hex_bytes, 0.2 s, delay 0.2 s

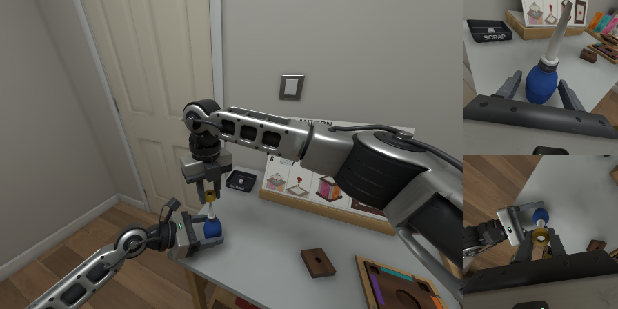R -58 282 312, 0 100 0, 87 0 49, 30. L -54 411 312, 82 38 42, 46 0 -89, 74. Base. Camera 456, 0 46 89, 100 0 0

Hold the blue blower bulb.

800800800800800800FFF7FB802800800800800B1A800800800
